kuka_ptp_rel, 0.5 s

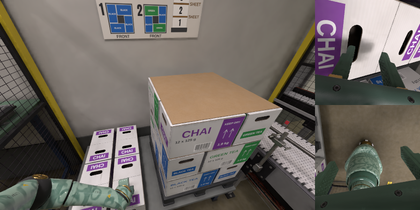R joints 52 136 -36 132 -83 91 -157, 272 -449 741, 0 1 -100, -65 -76 -1, 110. L joints 44 39 -90 85 22 -72 44, 446 283 233, 47 26 -85, 74 42 53, 44. Torso joints 224. Base. Head 17 33. Camera 202 26 998, 80 25 -55, 29 -96 0

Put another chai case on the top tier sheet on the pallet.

R: PTP_REL {A1 0.05, A2 0.04, A3 -0.02, A4 0.03, A5 0.02, A6 0.01, A7 -0.02}
L: PTP_REL {A1 1.50, A2 -3.13, A3 -2.34, A4 -8.89, A5 -1.46, A6 7.11, A7 -1.20}
